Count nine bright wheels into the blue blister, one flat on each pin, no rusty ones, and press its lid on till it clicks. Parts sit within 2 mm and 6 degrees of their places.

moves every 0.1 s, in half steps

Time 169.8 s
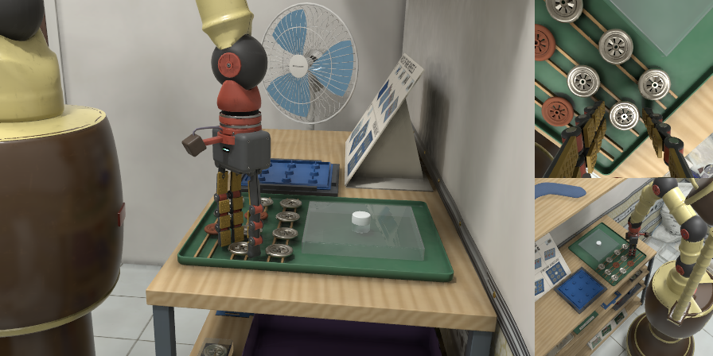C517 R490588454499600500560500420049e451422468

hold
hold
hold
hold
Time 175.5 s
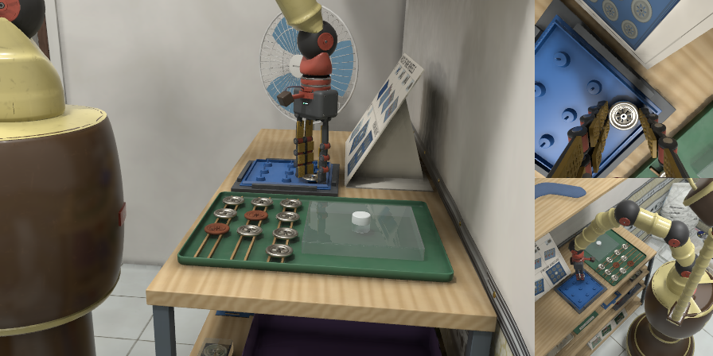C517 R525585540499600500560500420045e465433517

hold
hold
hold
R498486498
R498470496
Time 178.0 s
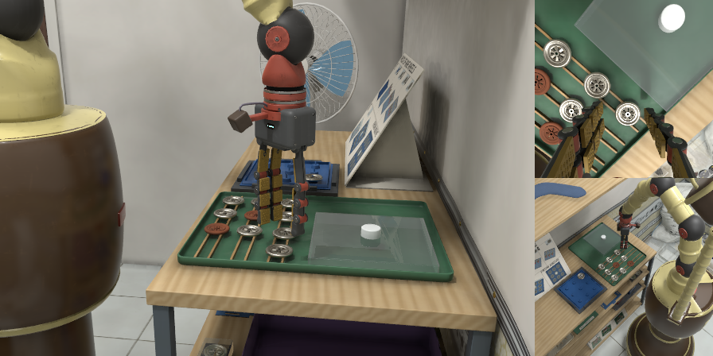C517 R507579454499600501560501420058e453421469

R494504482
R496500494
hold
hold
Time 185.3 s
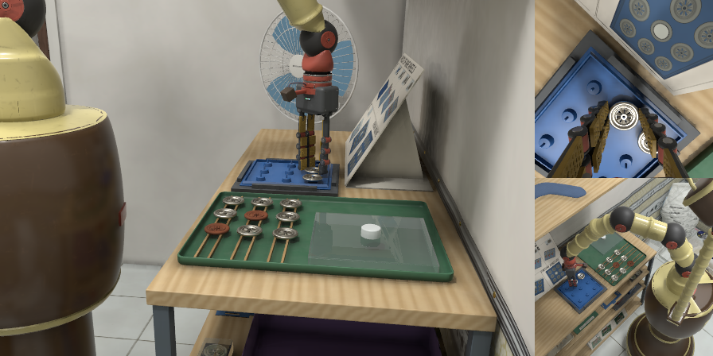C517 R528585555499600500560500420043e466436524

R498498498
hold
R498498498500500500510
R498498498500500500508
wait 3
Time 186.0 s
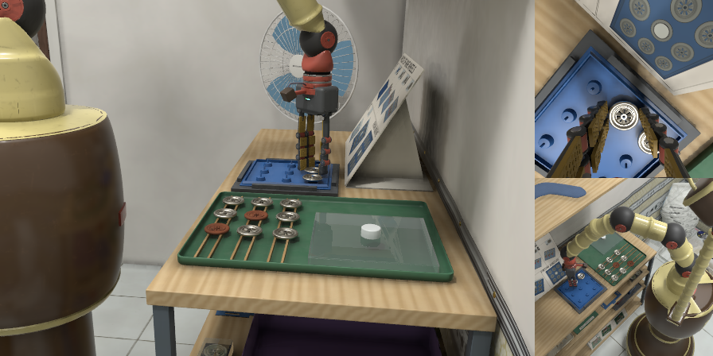C517 R527585555499600499560500420047e466436524

hold
R498492498
R498478498
R496462492500502500507
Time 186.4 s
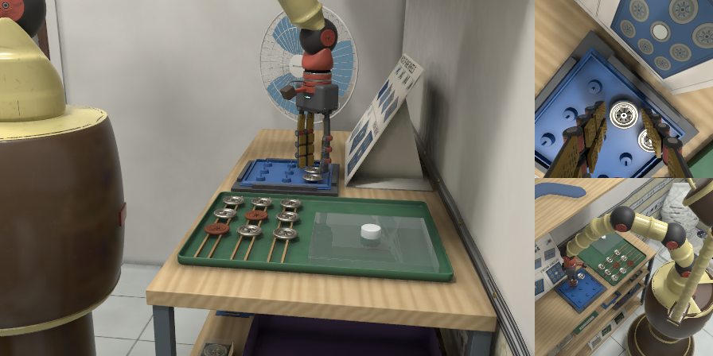C517 R527584555499600499560500420051e465435524

R493452474500508500500
R487452452500512500500
R482464426500516500500
R476480407500518500500
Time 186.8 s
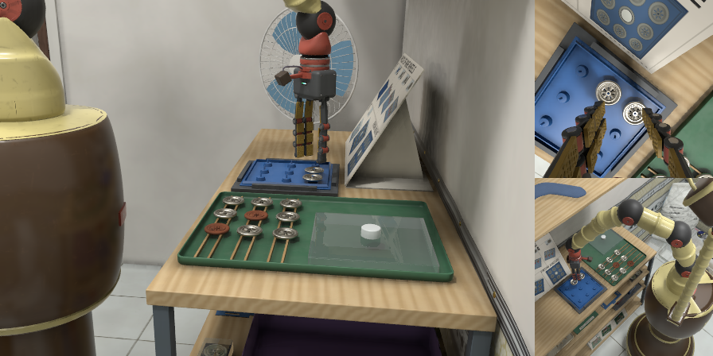C517 R525575543500600500553500415055e461427518

R474492397500518502500
R476496397500518500500
R474498397500518500500
R472498397498518500500
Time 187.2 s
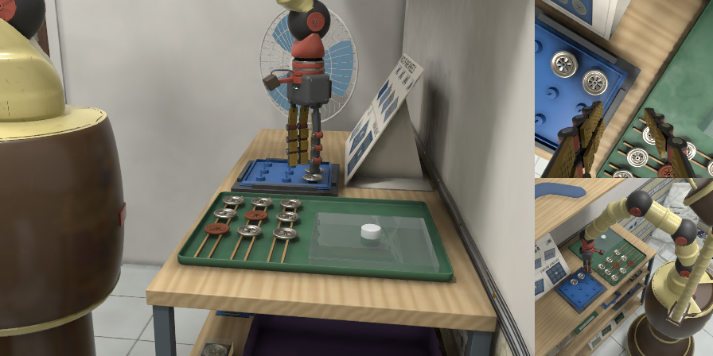C517 R520575523500600501541501409058e458423507

R472498397498518500500
R472502397498518500500
R474508397498518500500
R476514401498518500500
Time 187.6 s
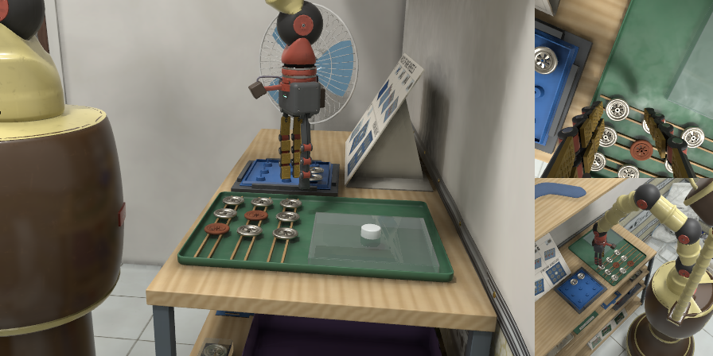C517 R514576502500600501529501404058e456420496

R478516418498514502500
R483514436498510500500
R489510458498508500500
R491506474
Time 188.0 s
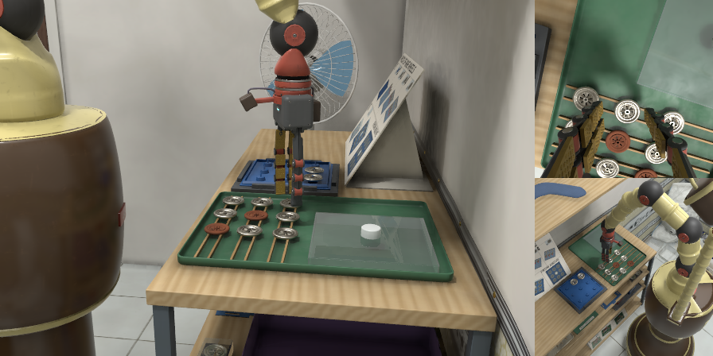C517 R511579490499600501522501402058e456421489

R496500488
hold
hold
R498498500
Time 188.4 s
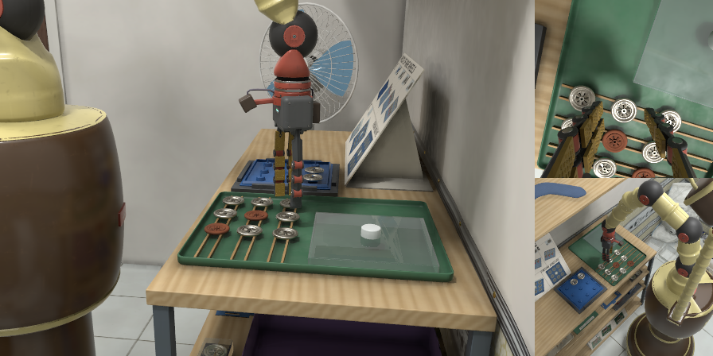C517 R511580489499600500522500402058e456421488

hold
hold
hold
R498498500
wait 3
R494512498
R490528496
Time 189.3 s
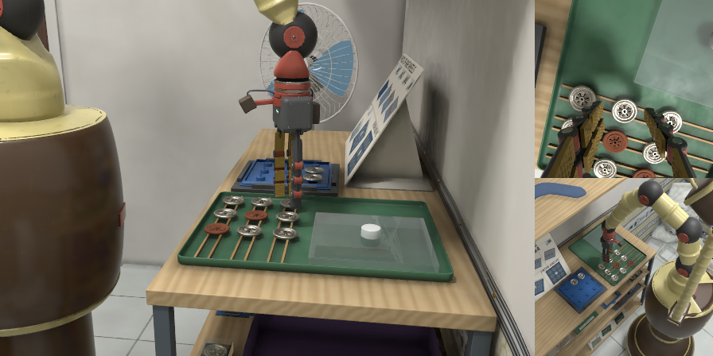C517 R511581489500600500522500402058e457422489

R490534496
R498526498
R498516498
R498510498
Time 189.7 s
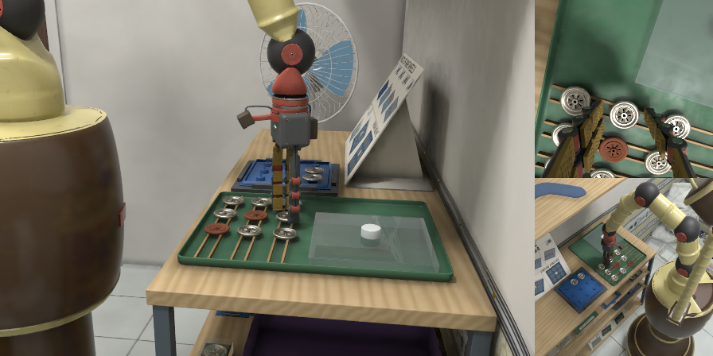C517 R510587489499600500522500402058e460426488

hold
hold
hold
R498498500500502500475
hold
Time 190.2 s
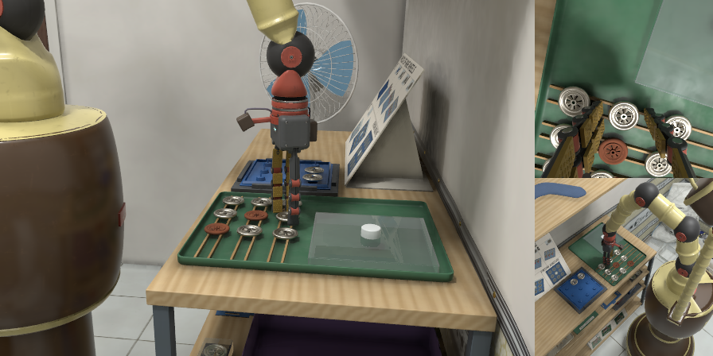C517 R510588489499600500521500402058e461426488

R498496498500500500500
R498496498
hold
hold
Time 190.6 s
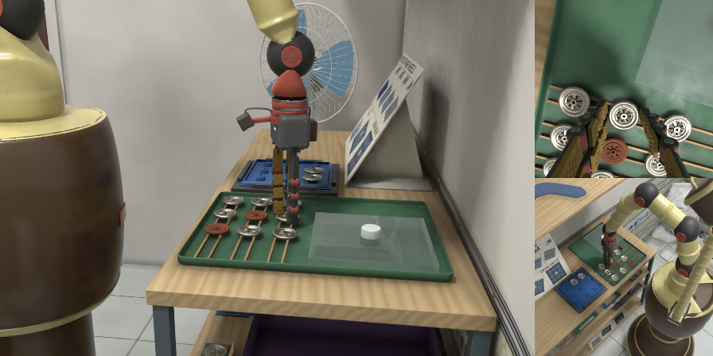C517 R510588489499600500521500402043e460426488

hold
hold
hold
hold
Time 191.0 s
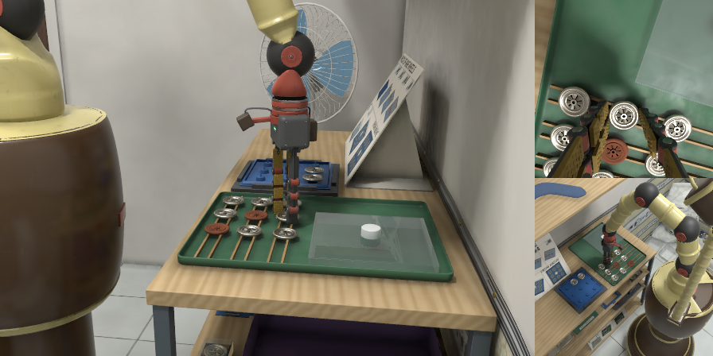C517 R510588489499600500521500402042e460426488

R498492500
R498478500
R500460506500498500500
R504442516500494500500
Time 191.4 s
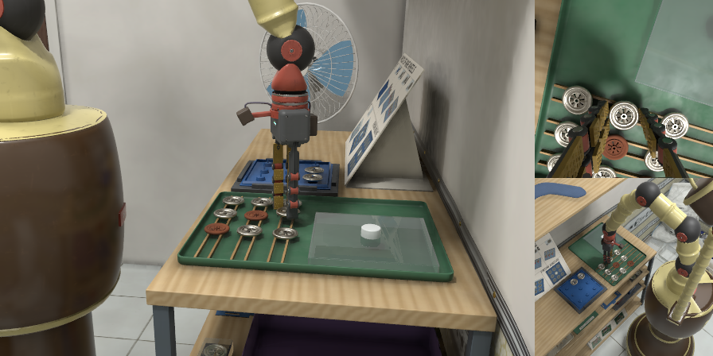C517 R510584490499600500522500402042e458423489

R509442540500490500500
R517454570500486500500
R520474594500486502500
R524488605500484502500
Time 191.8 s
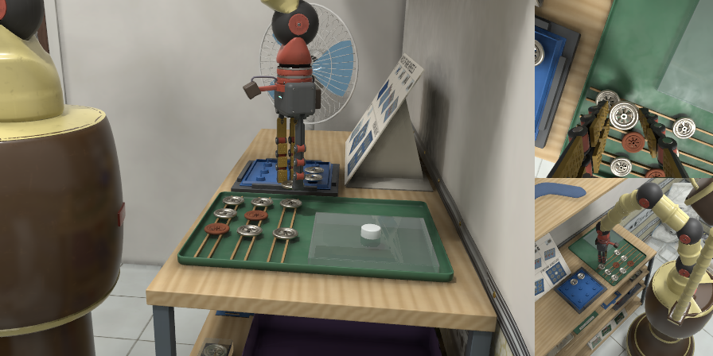C517 R513575502499600499530499405042e455419496

R524496605502484500500
R524498605504484500500
R522496602504486500500
R522496602502484498500
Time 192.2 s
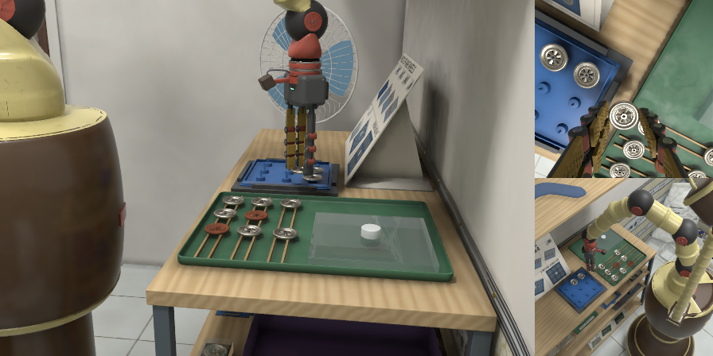C517 R519575524499600499540499408042e457422507

R522498602502484498500
R524498605502484500500
R524500605502484500500
R524504603502484500500
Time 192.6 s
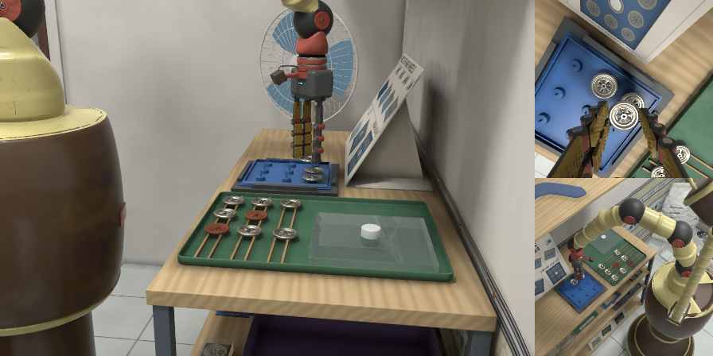C517 R524575546499600498551499414042e460427519

R522508594502486498500
R518512582502488498500
R513514566504490498500
R509510548504492500500
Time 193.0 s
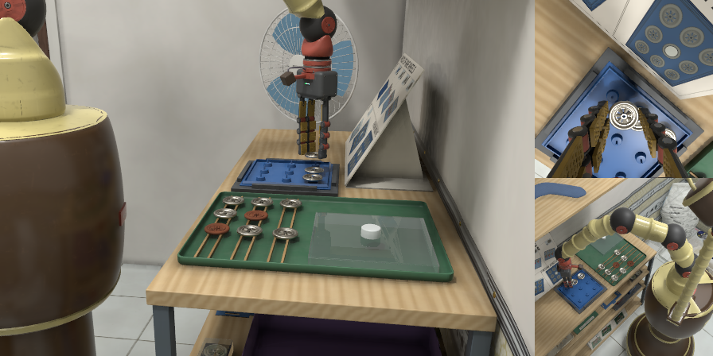C517 R528578564499600499558499419042e463434528

R505508530502494500500
R504502518
R500500508
R500496502
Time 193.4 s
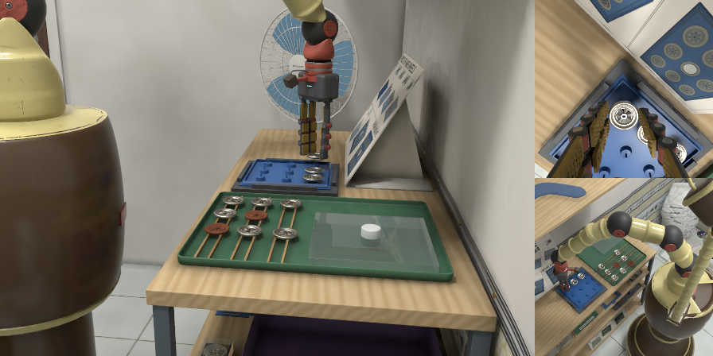C517 R529580569499600499560500420042e464437531

hold
hold
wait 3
R500494498
hold
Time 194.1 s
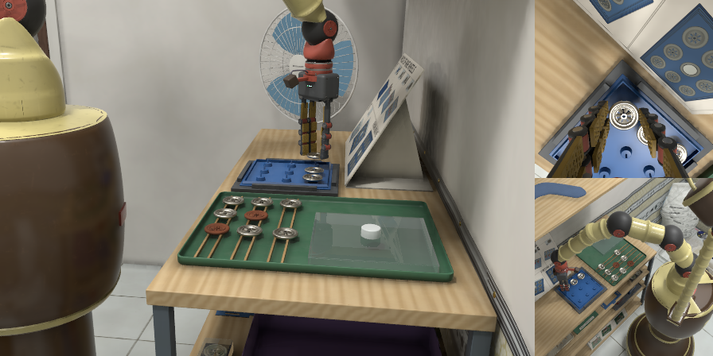C517 R530579569499600499560500420042e464437531

hold
hold
R496506498
R496512496
R496516496
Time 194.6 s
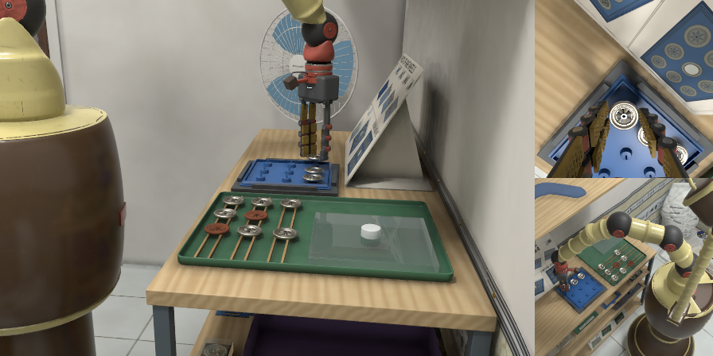C517 R529581569499600499560500420042e465438531

R498514498
R498514498
R498510498
hold
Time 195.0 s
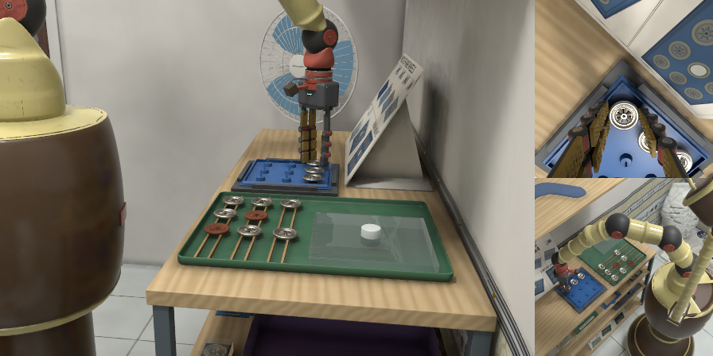C517 R529585569499600499560500420042e466440532

hold
R498498498500500500510
R498498498500500500509
hold
hold
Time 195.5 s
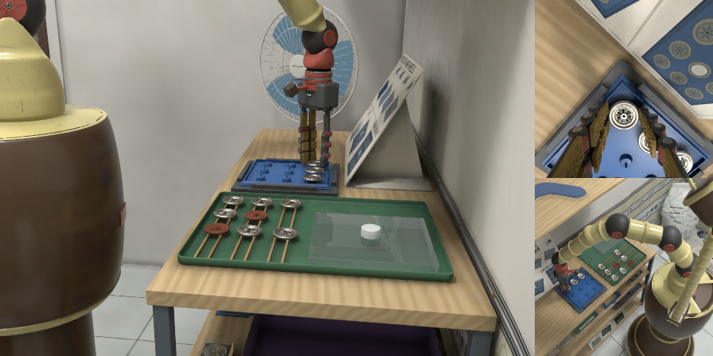C517 R529585569499600499560500420044e466440532

hold
hold
R498492498
R496476496
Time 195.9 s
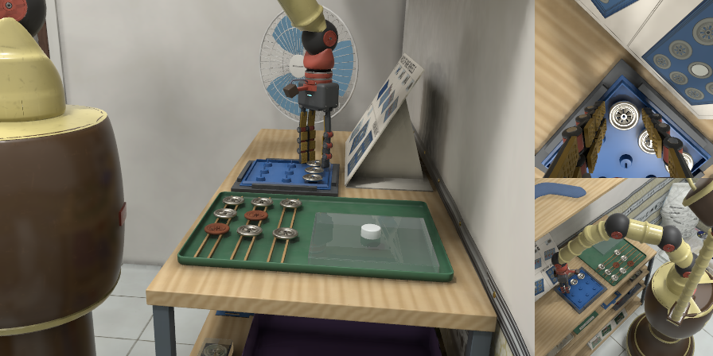C517 R529585569499600499560500420051e466440532

R496458490500502500506
R493448468
R487452440500504500500
R480468412500504500500
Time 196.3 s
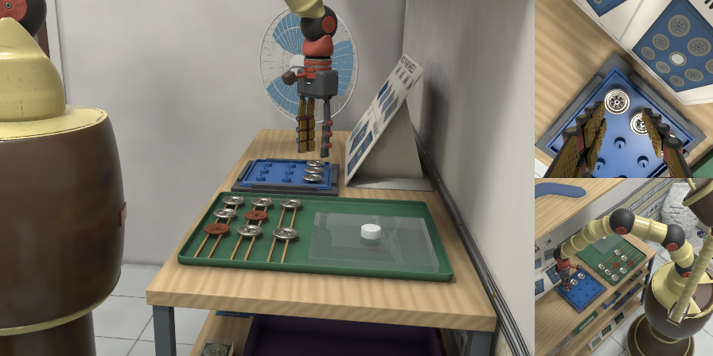C517 R528576563500600499559500419051e462432527

R476484391500506500500
R474494383500506500500
R476496381500506500500
R474498383498506502500
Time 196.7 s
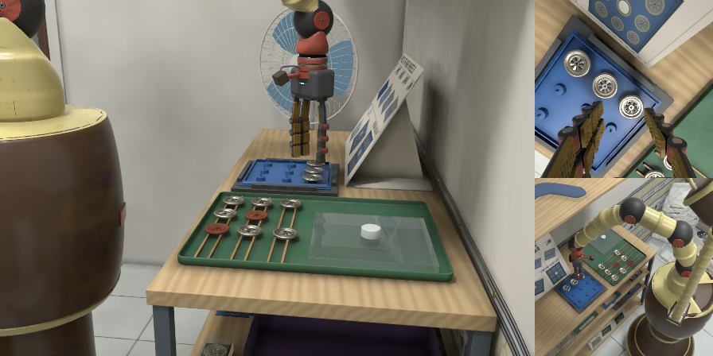C517 R523575540500600501556500417057e459425515

R474498381498506502500
R474498381498504500500
R474496381498504500500
R472496383498506500500
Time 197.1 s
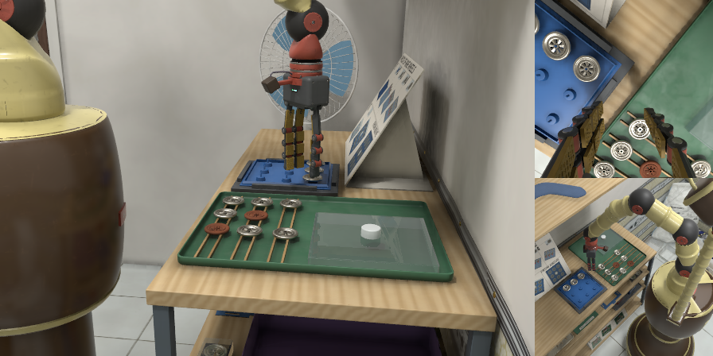C517 R518575516499600501553501415057e457421502

R476496383498506500500
R474498381498506500500
R474502381498506500500
R474508381498506500500
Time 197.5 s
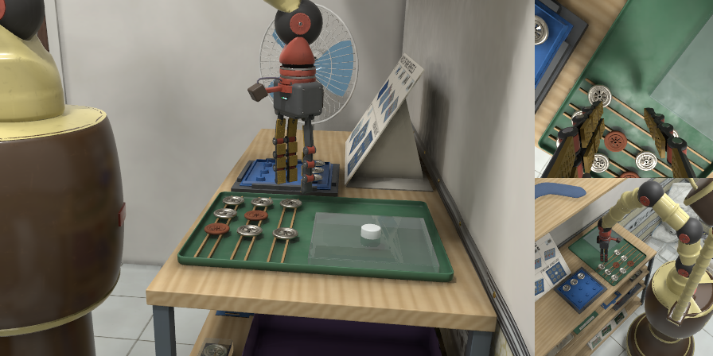C517 R513575492500600501549501413057e454419490

R476512387
R482514406498504500500
R485514428
R489512452496504502500
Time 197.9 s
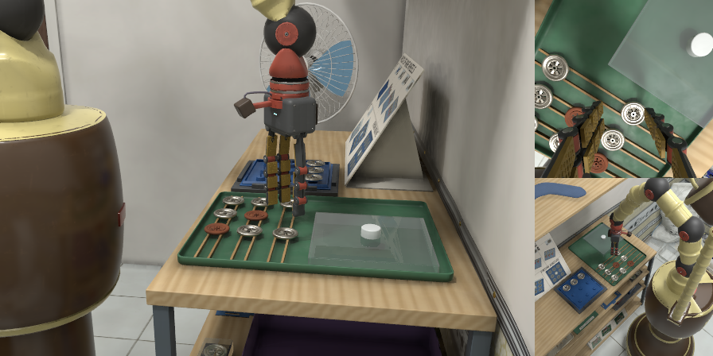C517 R509578473500600501547501412057e454420479

R493508470
hold
hold
R498496500500500498500
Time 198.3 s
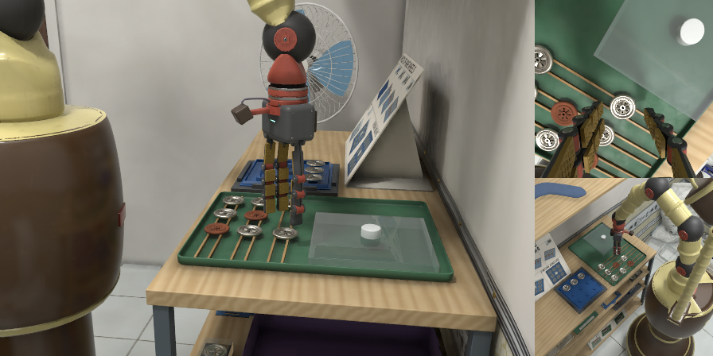C517 R508580469499600500546501411057e455421478

hold
R498498500
hold
hold
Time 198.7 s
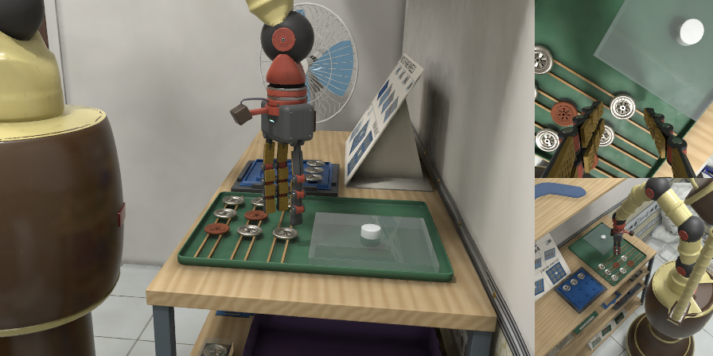C517 R508580469500600500546500411057e455421477

hold
R498498502
hold
hold
hold
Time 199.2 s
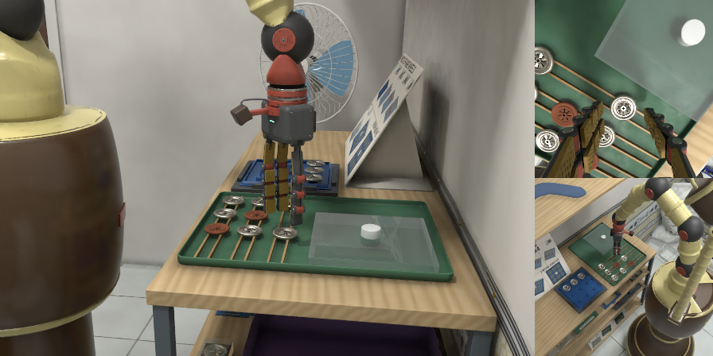C517 R508580469499600500546500411057e455421478

R500514502
R500528502
R498534502498500502500
R500524500
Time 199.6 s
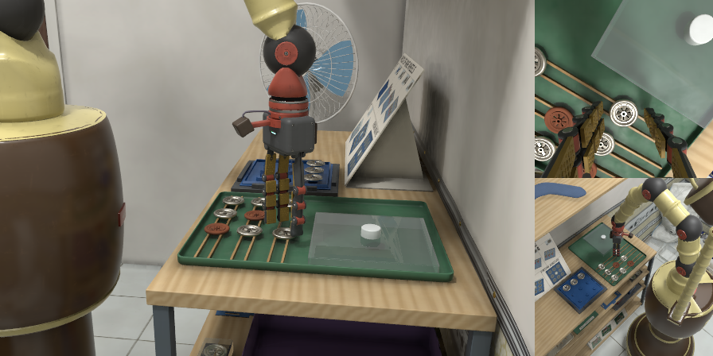C517 R509586470498600499546500411057e458424477

R498516500
R498508500
hold
R496500500
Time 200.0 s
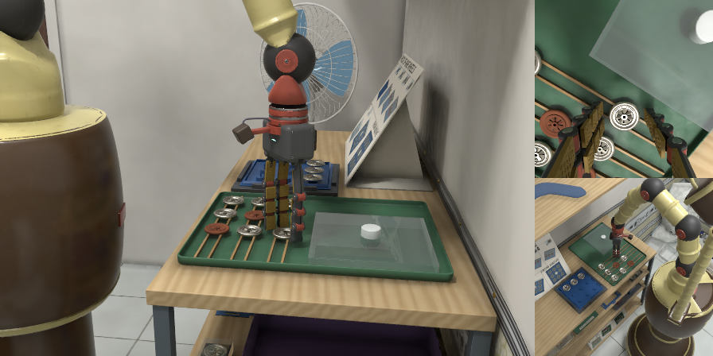C517 R509588470499600499546500411057e460426477

R498498500500500498475
hold
hold
hold
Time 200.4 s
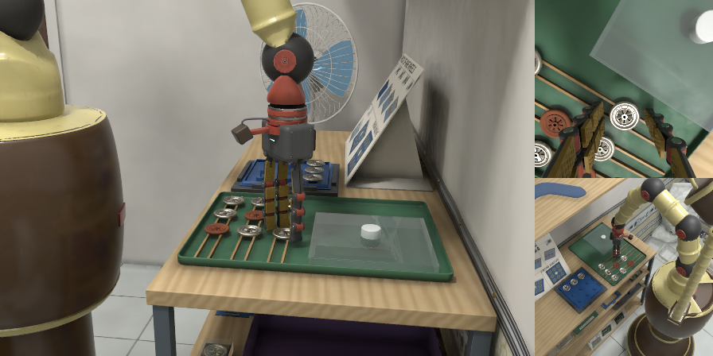C517 R508588470499600499546500411054e460426477

hold
R498498498500500500500
hold
hold
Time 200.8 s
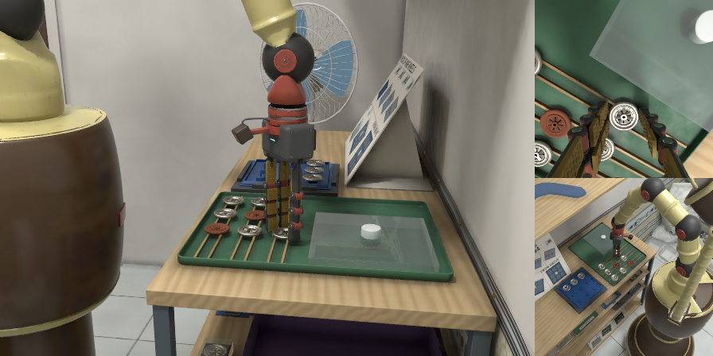C517 R509588470499600500546500411043e460426477

hold
hold
R498496500
R498486500
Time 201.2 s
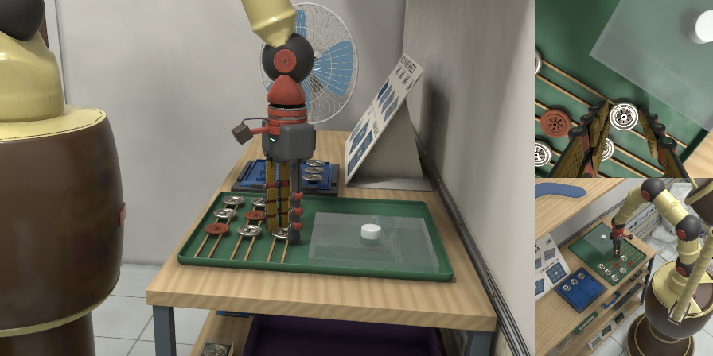C517 R508587470499600500546500411042e459426477

R500470502
R500450512500498500500
R499438530500496500500
R501446562500494500500
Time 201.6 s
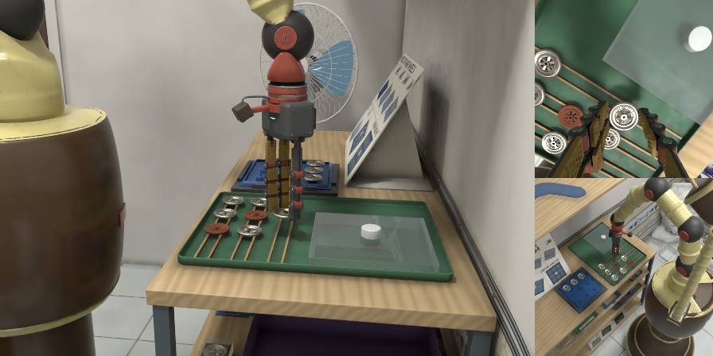C517 R509578474500600499547499412042e454420480

R502464590500494502500
R502484608500492502500
R504494612502492500500
R502498612504494500500
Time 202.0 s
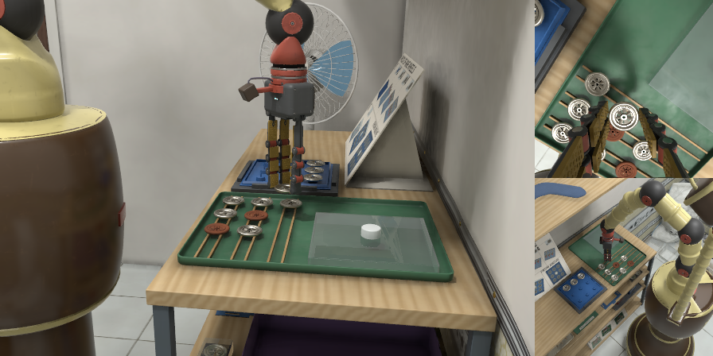C517 R510575495499600498552499414042e452418491

R502498610504494500500
R502498610502492500500
R502498610502492500500
R502502610504494500500
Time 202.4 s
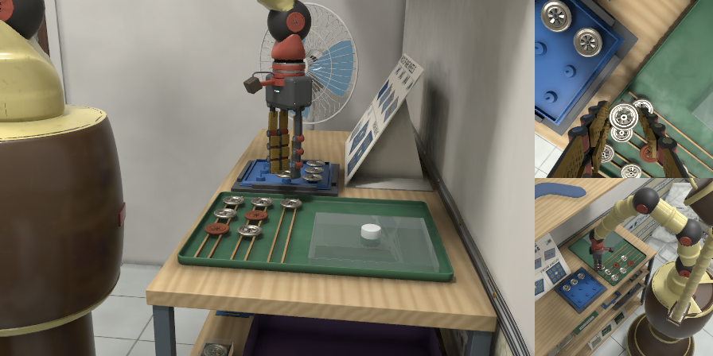C517 R510575518499600498556499417042e453419503

R502506606504494500500
R502512596502494500500
R502512582502494498500
R501512562
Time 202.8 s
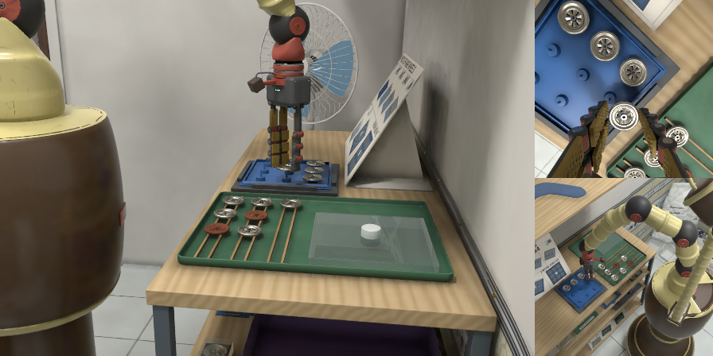C517 R511578537500600498559499420042e454423514

R499510544504498500500
R499506526
R500502514502498500500
hold
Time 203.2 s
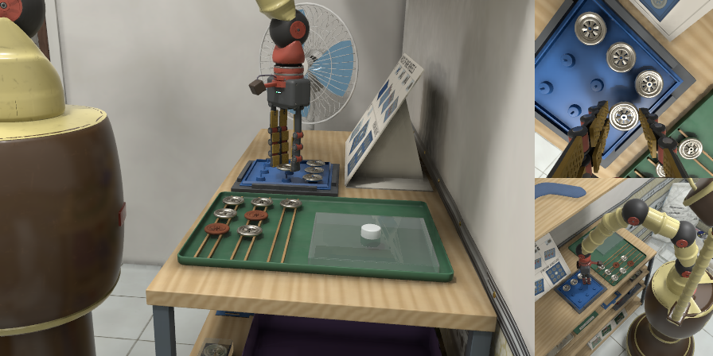C517 R511579543499600499560500420042e456425517

hold
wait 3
R498496496
hold
hold
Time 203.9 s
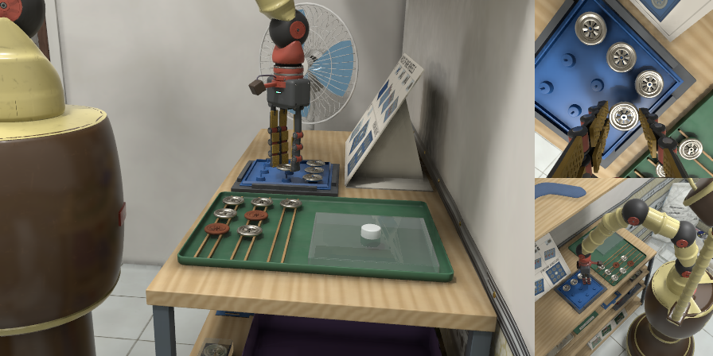C517 R511579542499600499560500420042e455425517

hold
R498506498
R500516500
R500518498
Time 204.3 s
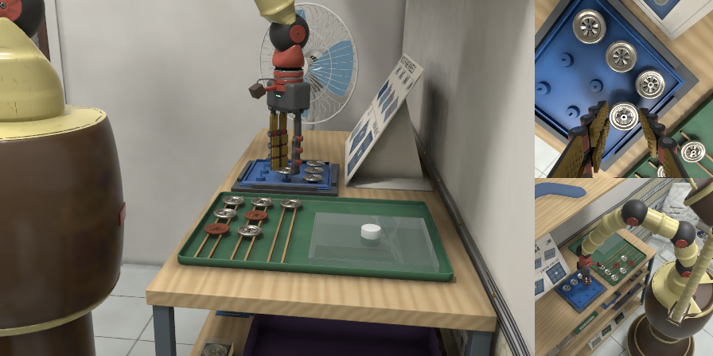C517 R511582542499600499560500420042e457426518

R500514498
R498512498
R496510498
hold
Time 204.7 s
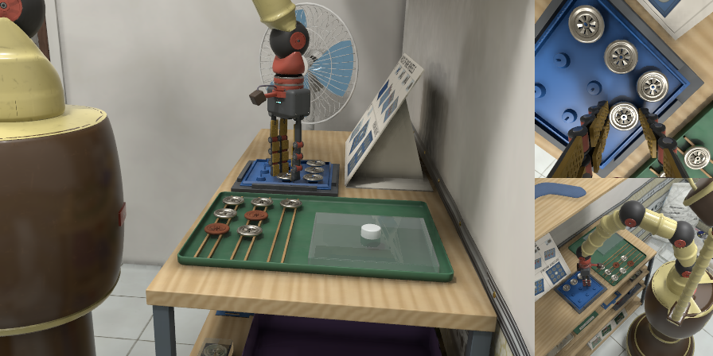C517 R511585542499600499560500420042e458428518

R498500498
hold
hold
R498498498500500500510
R498498498500500500508
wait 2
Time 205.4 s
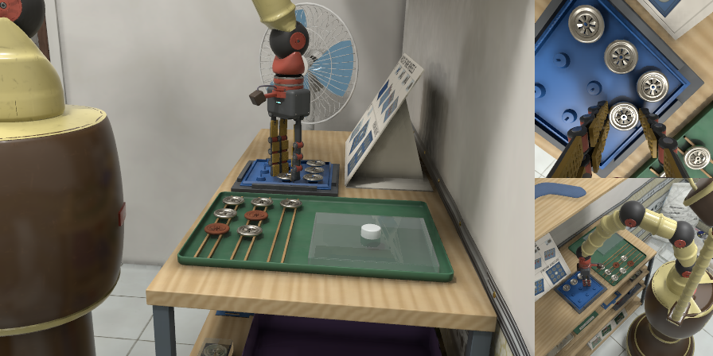C517 R511585542499600499560500420046e458428518

hold
hold
R498486496
R498470496
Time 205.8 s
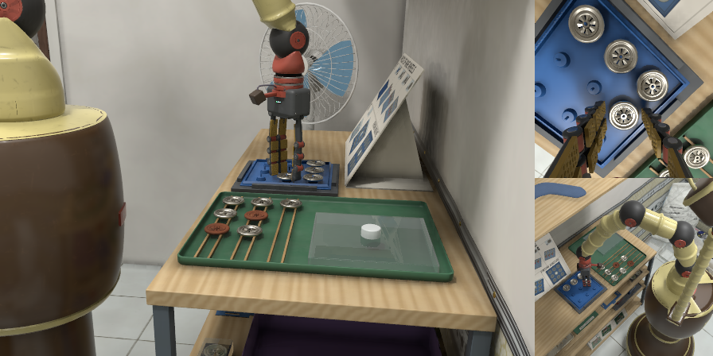C517 R511584542499600499560500420051e458428518

R494456484500502500507
R489450460500506500500
R481458432500510500500
R476474407500510500500
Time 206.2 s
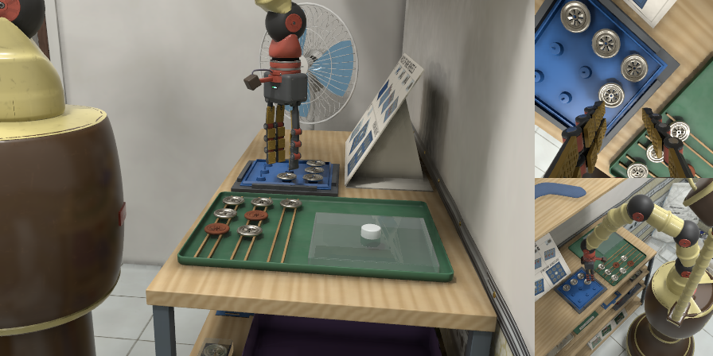C517 R509575533499600499556500417055e453421512

R472490393500510500500
R472496391500510500500
R470496391498512500500
R470498391498512500500
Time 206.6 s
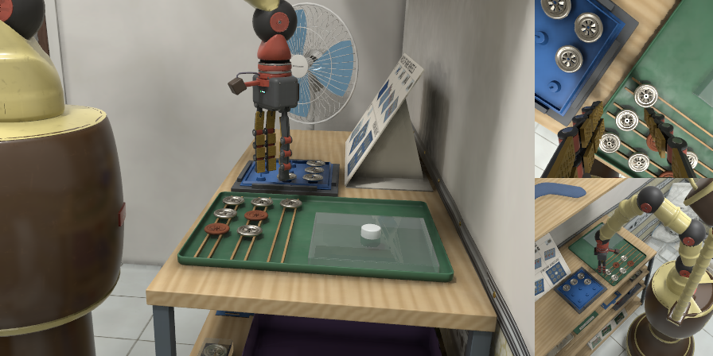C517 R503575511500600500550500413058e449417501

R470498389498510500500
R470500389498510500500
R470504389498510500500
R470510391498512502500
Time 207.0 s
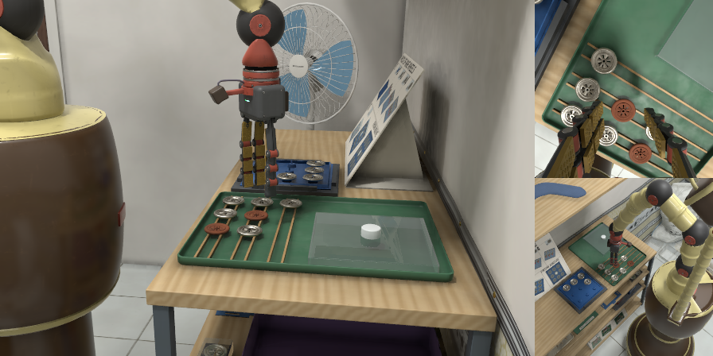C517 R497576489500600501543501410058e446415489

R474514401498510502500
R480516422498508500500
R485514444498506500500
R489510464
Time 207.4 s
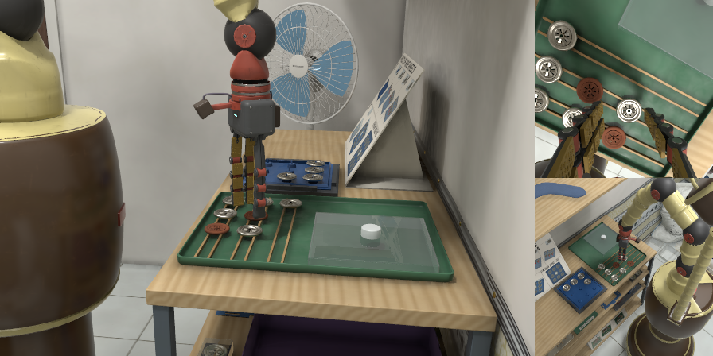C517 R493579474499600501538501408058e447416480

R494504480496502500500
hold
hold
hold
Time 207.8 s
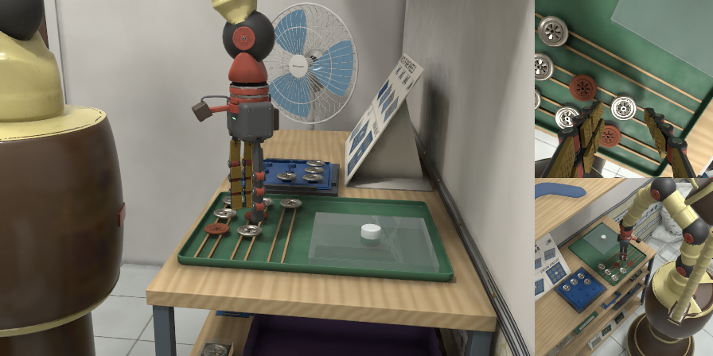C517 R493579472499600500538500407058e447416479

hold
R498514498
R498530498
R496536500
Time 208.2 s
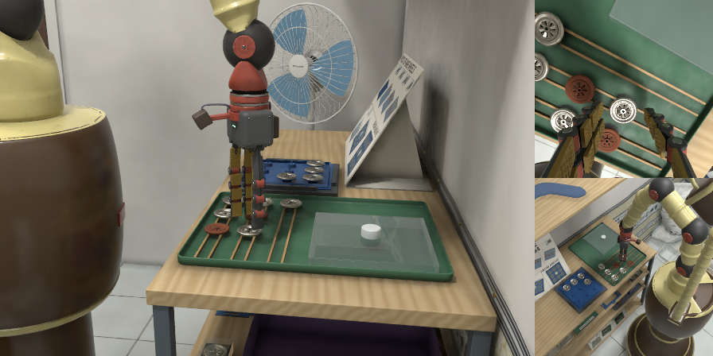C517 R493584472499600499538500407058e449419479

R498526500
R498516500
R498508500
R496504500
